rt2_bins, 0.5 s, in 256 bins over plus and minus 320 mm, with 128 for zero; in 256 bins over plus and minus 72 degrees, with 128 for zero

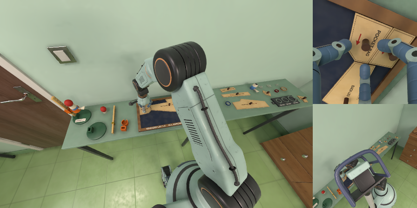R 481 210 52, 0 0 -100, 99 -15 0, 43, tips 0 -30 147, 26 15 147, -25 15 147. Base. Camera 43 198 713, 57 -10 -82, -17 -98 0

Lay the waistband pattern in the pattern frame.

0 133 88 140 128 127 110 156 128 128 128 128 128 128 128 128 128 128 128 128
